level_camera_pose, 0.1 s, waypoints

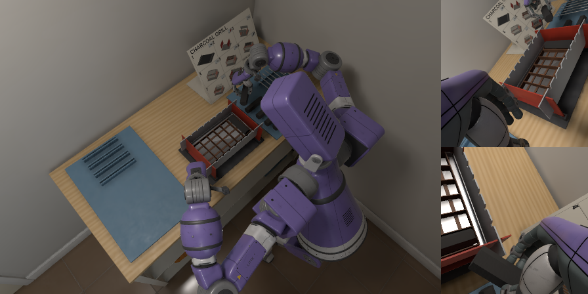R 124 1046 818, 32 94 -6, -93 33 18, 27, tips 15 27 124, 24 69 125, 7 69 125, -10 42 58. L -55 970 364, 0 100 0, 16 0 -99, 28, tips 15 -25 125, 23 -68 126, 6 -68 126, -10 -40 66. Base. Camera 1222, 1 89 46, 100 -1 0
R531762455532594494407533518027t500500500i500500500m500500500r500500500 L486742341500600500516500401028t500500500i500500500m500500500r500500500 B500500500

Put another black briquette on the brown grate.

R526762442528596502405528489012t501506498i500497499m500497499r500499501 L486742341500600500515500401028t500501500m500501500
